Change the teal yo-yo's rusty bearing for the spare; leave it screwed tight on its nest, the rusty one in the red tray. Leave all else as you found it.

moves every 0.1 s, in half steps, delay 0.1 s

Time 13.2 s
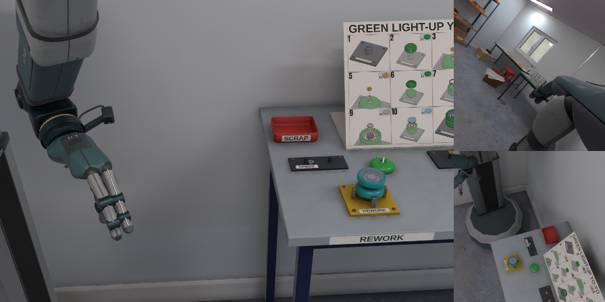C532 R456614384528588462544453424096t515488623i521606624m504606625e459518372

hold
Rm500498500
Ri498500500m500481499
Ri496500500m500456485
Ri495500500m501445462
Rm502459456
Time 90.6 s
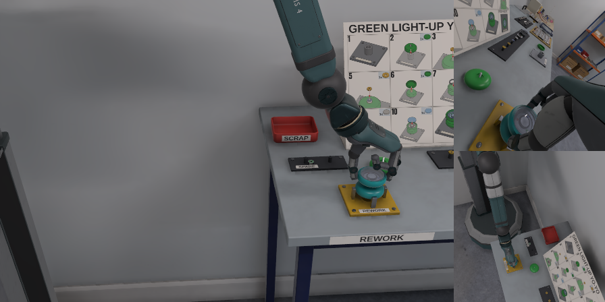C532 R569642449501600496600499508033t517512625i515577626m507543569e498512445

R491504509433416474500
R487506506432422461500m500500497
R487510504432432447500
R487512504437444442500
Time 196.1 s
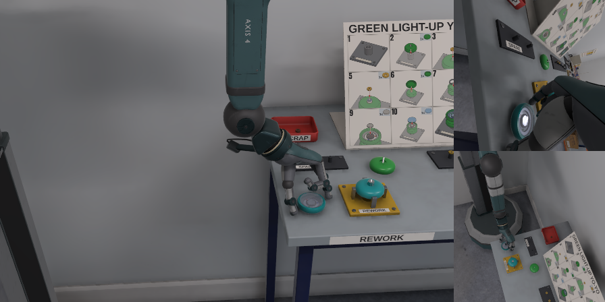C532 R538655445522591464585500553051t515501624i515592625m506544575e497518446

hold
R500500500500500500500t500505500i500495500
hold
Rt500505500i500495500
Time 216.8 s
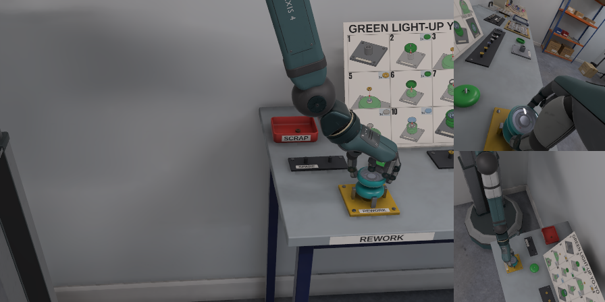C532 R568642448522590537587499451033t514513624i515578625m506544565e497516441

R487512494567552444500
R490506497543530461500m500501499
R496502498
hold
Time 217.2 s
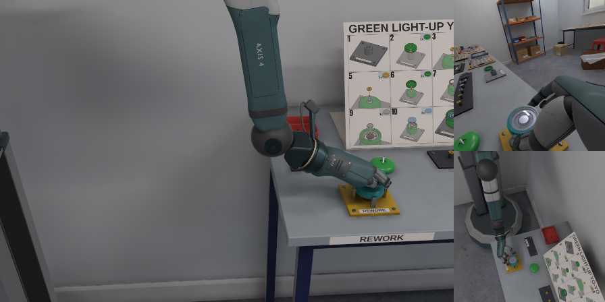C532 R567643448559560554567501426033t514514624i515579625m506545563e494529440

hold
Rt502510499i501489499
R500498500498498502500t500503500i500496500
R500498500498498504500t500499500i500501500
R502498500493496507500t500497500i500503500
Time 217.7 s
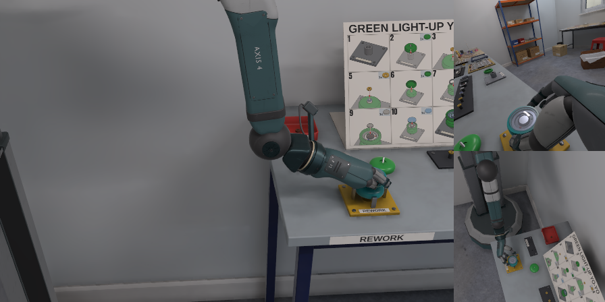C532 R567643448559561554567500426034t514513624i515580626m506545563e494528440

R506496503475484523500t500495500i500505500
R509492505457468539500t500493500i500507500m500499505
R509492505448456542500t500496500i500505500m500499506
R507494505447448538500t501498500m500500506
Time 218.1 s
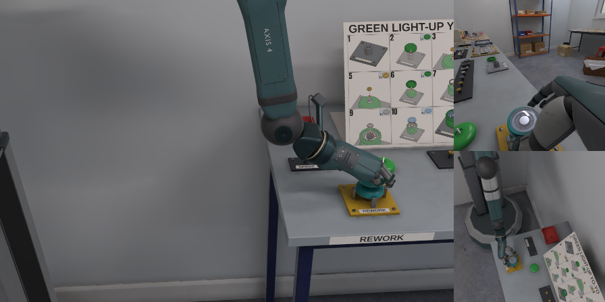C532 R568642448542578547576499435042t514508624i515585626m506545564e496520440

R507494507446442530500t501500500m500500506
R507494507447438522500m500500505
R505496509448434514500m500499504
R503498510451432506500m500500502
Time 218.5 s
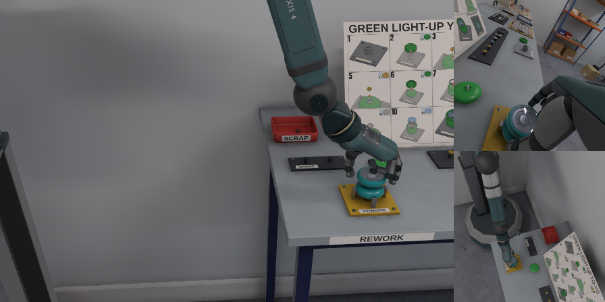C532 R568642448507598521596499473044t515506624i515587626m506544572e498512442

R501500510450432500500
R499500510450430494500
R495502509449432486500
R493504509450436478500
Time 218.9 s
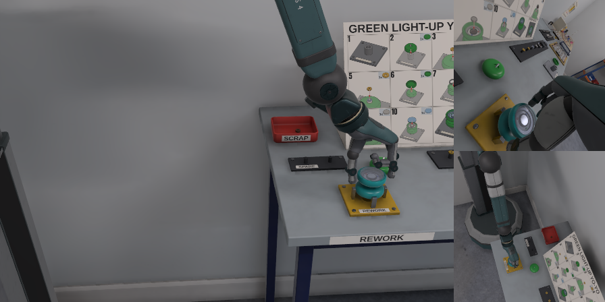C532 R568642449507598480595499531044t515506624i515587626m506544574e498512446

R491504507449440470500
R489506505448444463500
R490508503449452455500
R490510503454462452500
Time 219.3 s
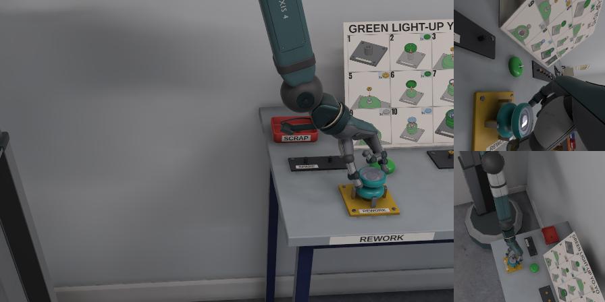C532 R568642450538582457575499566044t515506624i515587626m506544574e497515448

R492506501470478468500
hold
hold
hold
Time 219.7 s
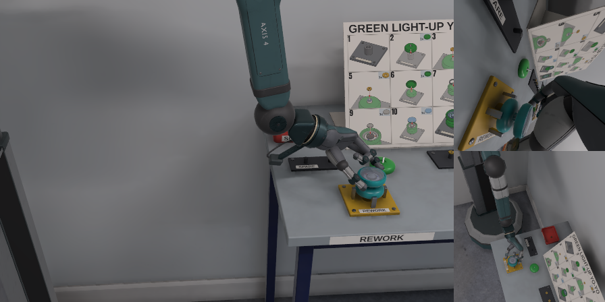C532 R567643450563559451561500579044t515506624i515587626m506544574e495523449

R500500500
Rt500505500i501496500
hold
R502500500504502502500t500505500i500496500
R502500500503502504500t500504500i500495500
R500498500503502504500t500504500i500495500
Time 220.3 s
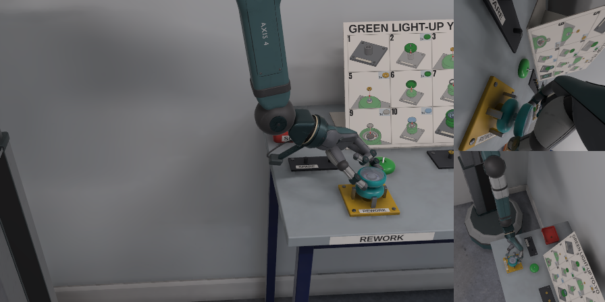C532 R567643450563561451562500578038t515511624i515583626m506544574e495523449

R500498500503502504500t500498500i500495500
R500500500503502504500t500501500i500498500
R500498500503502504500t500507499i500493499m500500498
R502498498507506507500t500513499i501488499m500500497
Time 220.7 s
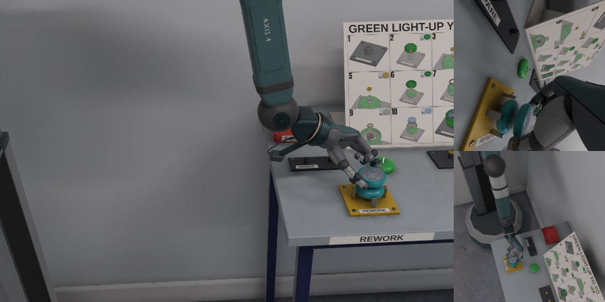C532 R567643450559564451563500577036t515511624i515580626m506544574e496521449

R509496495531524528500t500513499i501487498m500500497
R513492496554548549500t501514499i502485498m500500497
R513490494566566551500m500500497
R511492491570578541500i501486498m500500497
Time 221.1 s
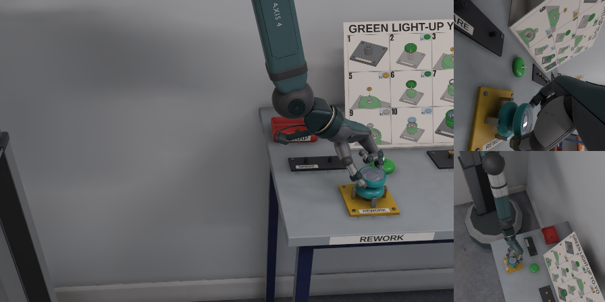C532 R568642450530588462581498559033t514513624i516578625m506544570e498513447

R507494489569586527500m500500497
R503498488567590514500
R499500490566588502500t503514498m500500497
R496502487568588490500
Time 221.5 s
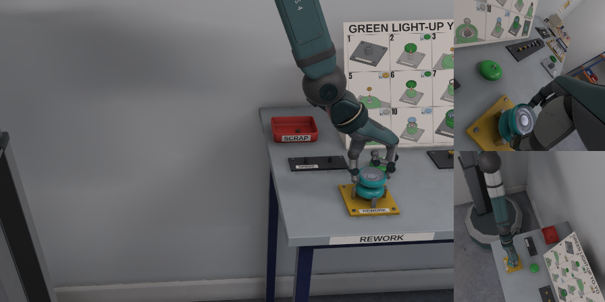C532 R568642449501600504600499496033t514513624i515578625m506544567e498512443

R493504489569584478500m500500497
R489506491571576466500
R489510493570564452500
R489510495565552444500m500501499
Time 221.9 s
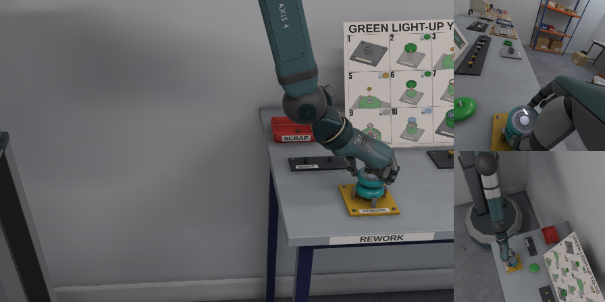C532 R568642448534583544580499439033t514513624i515578625m506544563e496520440

R491506495543530461500
hold
hold
hold
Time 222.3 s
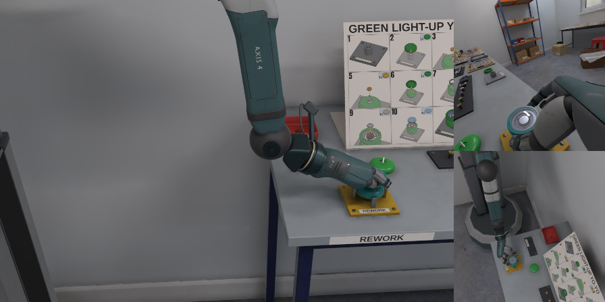C532 R568643448559560554567500426033t515513624i515579625m506545563e494529440

Rt502510499i501490499
R500498500498498502500t501503500i500497500
Rt500499500i500501500
R502498500493496505500t500497500i500503500
R506496503475484523500t500495500i500505500
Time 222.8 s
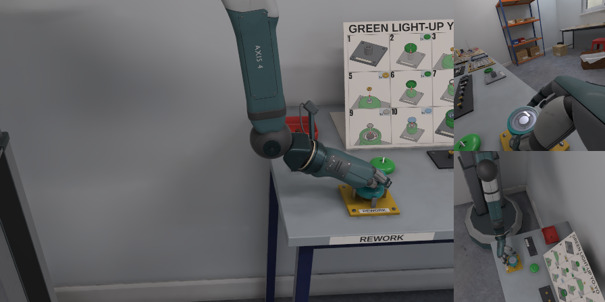C532 R567643448558561553568500426036t515512624i515580625m506545563e494527440

R509492505457468541500t500494500i500507500m500499505
R509492505448456542500t500496500i500505500m500499506
R507492505447448538500i500502500m500500506
R507494507446442530500m500500506
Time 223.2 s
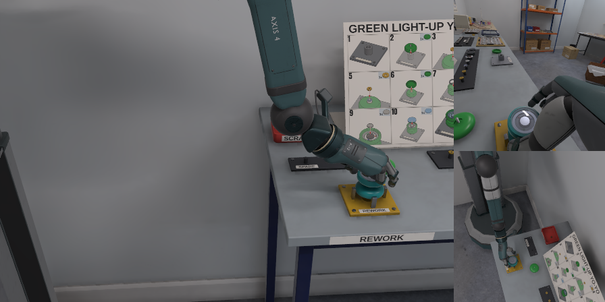C532 R568643448526588539584499446044t515507624i515587625m506544568e498515441

R507494507447438522500m500500505
R505498509450434514500m500500504
R505498511449432506500m500500502
R501500510450430500500
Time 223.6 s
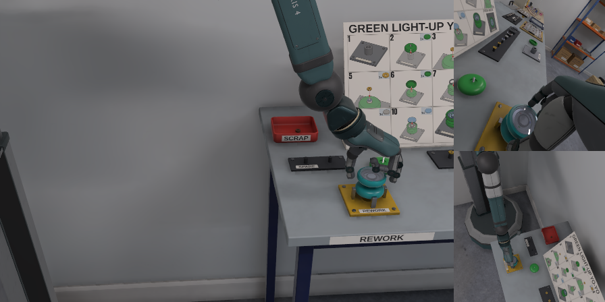C532 R568642449501600507600499492044t515506624i515587625m506544573e498512443

R497500510450432494500
R495502509449434486500
R493504509448434478500
R489506507449438472500
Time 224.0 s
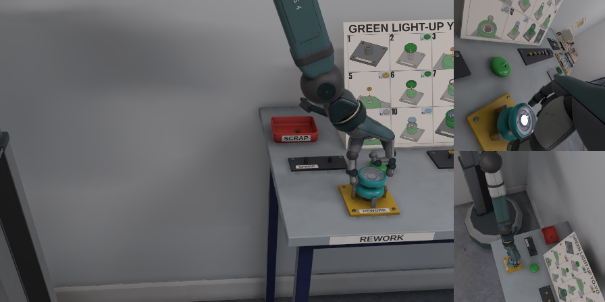C532 R568642449511597476593499537044t515506624i515587625m506544574e498512446

R489506505448446463500
R490508503449452453500
R490508503454462452500
R494506501470478468500
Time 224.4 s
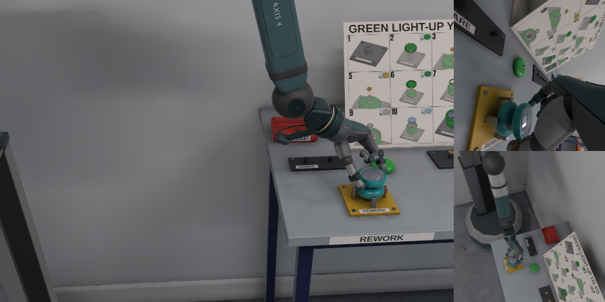C532 R568643450554569453566499575044t515506624i515587625m506544574e496521449

R498502500
hold
hold
R500500500502502502500t500506500i500495500
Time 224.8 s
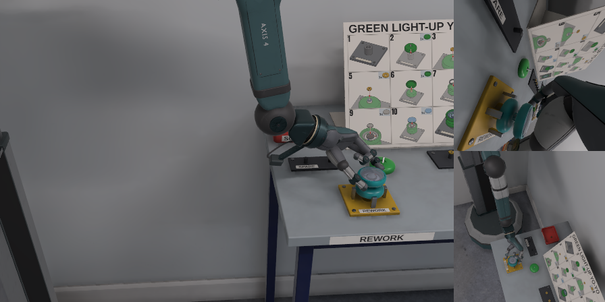C532 R568643450564559451561500579044t515506624i515587625m506544574e495523449

R500500500503502504500
R500500500503502504500i500495500
R500500500503502504500t500504500i500495500
R500500500503502504500i500495500
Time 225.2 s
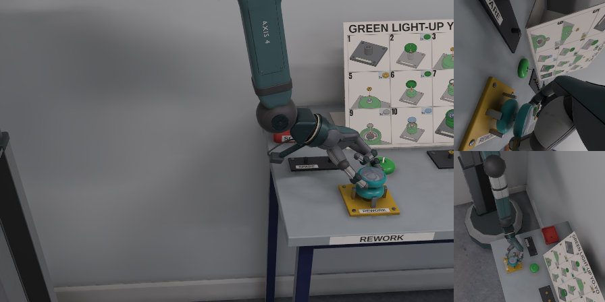C532 R567643450561562451563500578036t514511624i515581625m506544574e496522449

R500498500503502504500t501500500i500499500
R500498500503502504500t501505500i500495500m500500499
R502498498507506507500t501510500i501490499m500500497
R507496495531524528500t501513499i501487498
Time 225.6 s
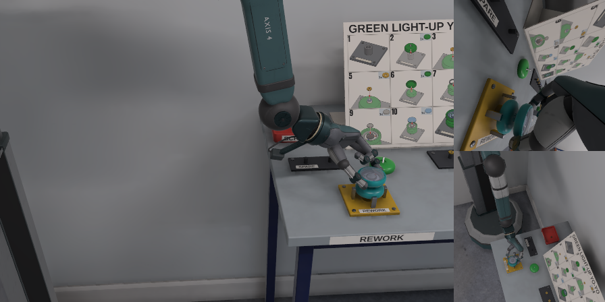C532 R568643450557567452565500576034t515512624i515579626m506544573e496520449

R511492495554548549500m500500497
R513490494566566551500t502514498i502486498m500500497
R511494491568578541500m500500497
R507496489567586526500m500500497
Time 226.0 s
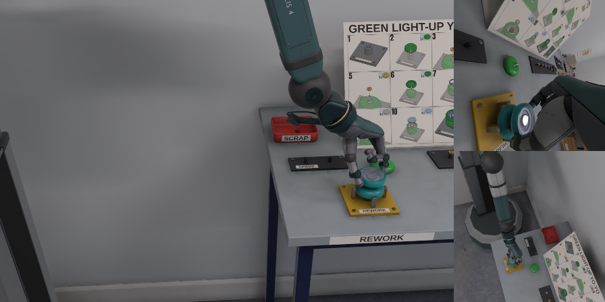C532 R568642449517594470589498546033t514513624i515579625m506544569e498513447

R503498488567590514500i501486498m500500497
R501500490566590502500
R497502490568588490500m500500497
R491504489567584476500
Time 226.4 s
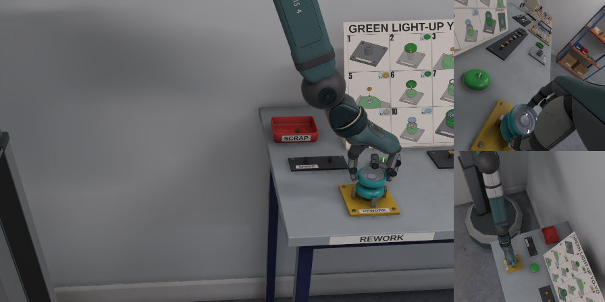C532 R568642449507597522596499471033t513514624i516579625m506544565e498513442

R489506491569576466500
R489510493570566452500t504513499m500501498
R489512493567552444500
R491506495541528461500
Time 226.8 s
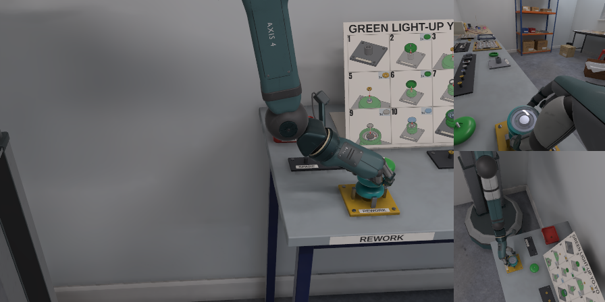C532 R568643448548572550573500431033t514513624i516579625m506545563e496520440

R496502498516510484500
R500500500
R500498500500500500500
hold
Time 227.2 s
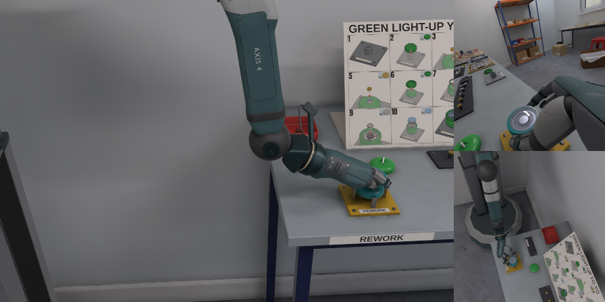C532 R567643448560559554567500426033t515514624i516579625m506545563e494529440

Rt501510499i500489499
Rt500503500i500496500
R500498500498498502500t500499500i500501500
R500500500498498504500t501497500i501503500
R502500500493496507500t501495500i501505500
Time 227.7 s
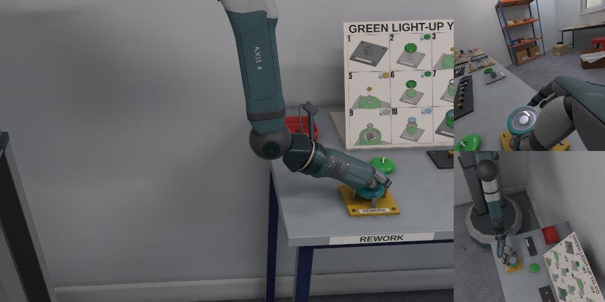C532 R567643448559560554567500426035t514513624i515580625m506545563e494528440

R506496503475484523500t501494500i500507500m500499505
R510492503457468539500t500496500i499505500m500499506
R509492505448456542500i499502500m500500506
R509492505447448538500m500500506
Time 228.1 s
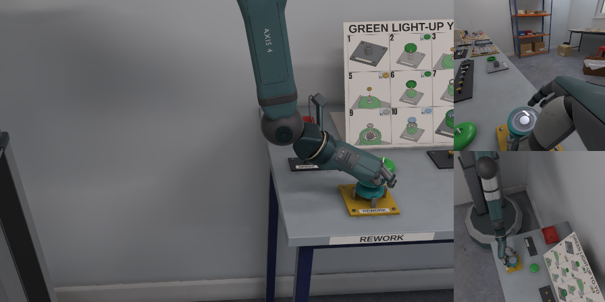C532 R568643448536582545579499438044t515507624i515587625m506544567e497517441

R507494507446442530500m500500505
R507494507449438522500m500499504
R505496509450434514500
R503498510449430506500m500500501
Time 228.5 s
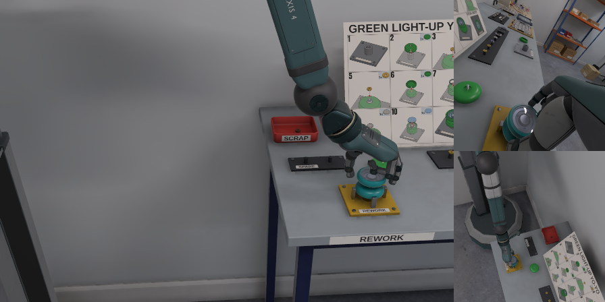C532 R568642449506598521596500473044t515506624i515587625m506544573e498513442

R499500510450430500500
R499500510450432494500
R495502509449432486500
R491504509448434478500
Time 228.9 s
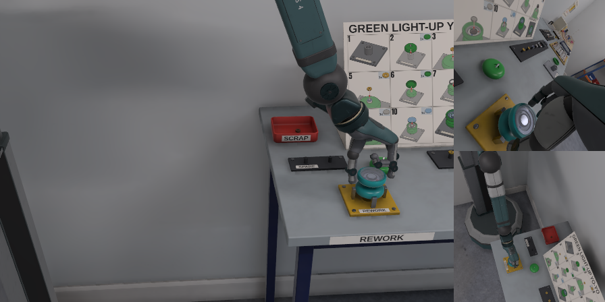C532 R568642449504599484597500525044t515506624i515587625m506544574e498512445

R491504507449440470500
R491506505450446464500
R490508503449452455500
R488510503454460452500
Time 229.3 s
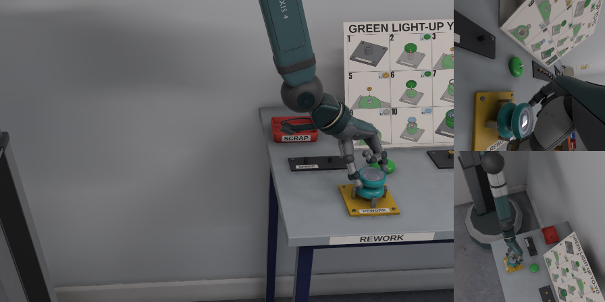C532 R568642450538582458575499566044t515506624i515587625m506544574e497515448

R492506501470478468500
hold
hold
R500500500500500500500
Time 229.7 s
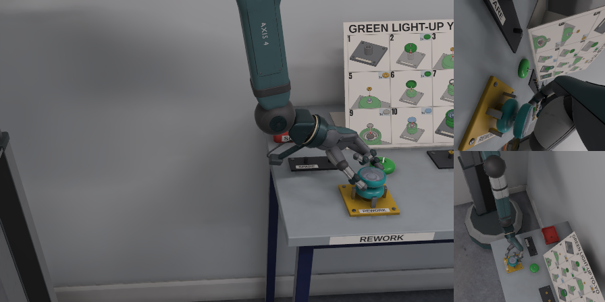C532 R567643450563560451562500579044t515506624i515587625m506544574e495523449

Rt500505500i500495500
R500500500502500502500
R502500500504502502500i500495500
R502500500504502502500t500504500i500495500
R500500500503502504500t500504500i500495500
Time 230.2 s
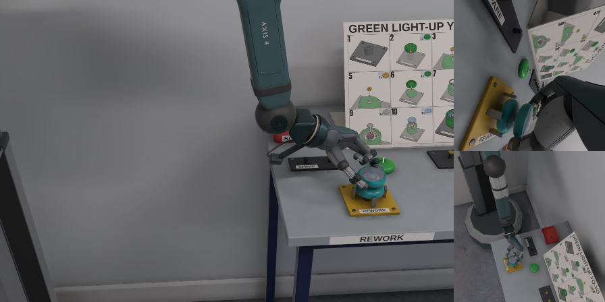C532 R567643450562561451562500578037t515511624i515582625m506544574e495523449

R500498500503502504500t500499500i500495500
R500498498503502504500t501503500i501496500
R500500498503502504500t501509499i501491499m500500497
R500498498507506509500t501514499i502487499
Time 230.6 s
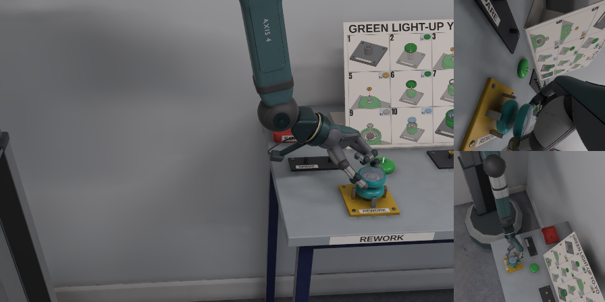C532 R568643450559564451563500577035t515511624i515580626m506544574e496521449

R506494497531524530500i501487498m500500497
R513492496554548549500t501514499i501485498m500500497
R513492492567568549500m500500497
R511494491568578539500m500500497
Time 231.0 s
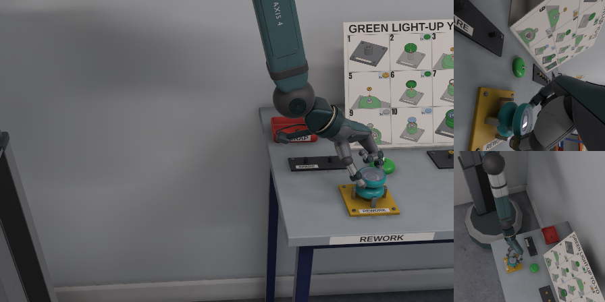C532 R568643450535584459577499564033t514513624i515579625m506544570e497515448

R507496491567584526500m500500497
R503498488567588514500
R499500488566590502500m500500497
R496502487568588490500
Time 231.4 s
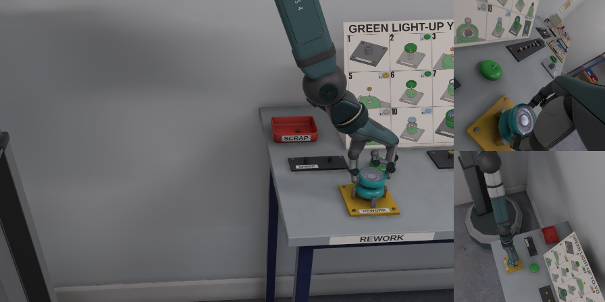C532 R568642449501600498600499506033t514513624i515579625m506544566e498512444

R493504489569584478500
R489506491571576466500t503514498m500501498
R489510495570566452500
R489512495565552446500
